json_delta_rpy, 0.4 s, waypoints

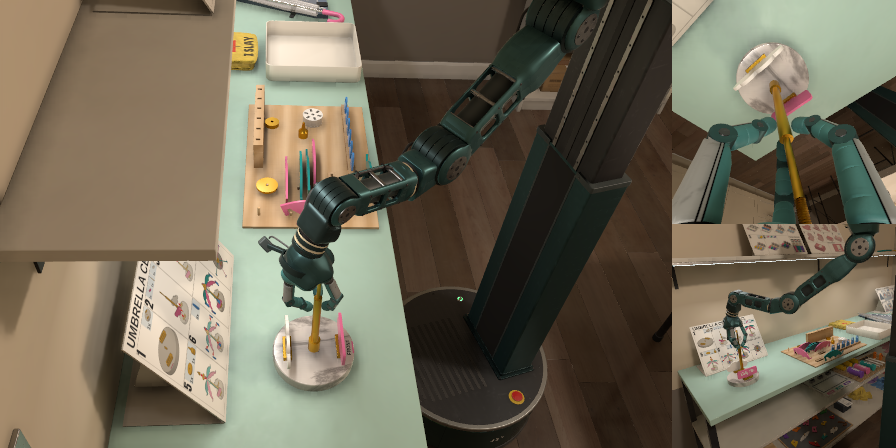R 606 213 195, -20 2 -98, -97 -16 20, 21, tips 0 -19 152, 16 9 152, -16 9 152. Base. Camera 881 903 1183, -27 -64 -72, -94 32 7

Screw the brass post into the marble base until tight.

{"arm": {"position": {"x": -0.1, "y": 0.3, "z": 0.0}, "rotation": {"roll": 0.0, "pitch": 0.0, "yaw": -0.5}, "grip": 0.08, "thumb": {"thumb_x": 0.0, "thumb_y": 6.3, "thumb_z": 0.0}, "index": {"index_x": -4.0, "index_y": -2.0, "index_z": 0.0}, "middle": {"middle_x": 4.0, "middle_y": -2.0, "middle_z": 0.0}}}
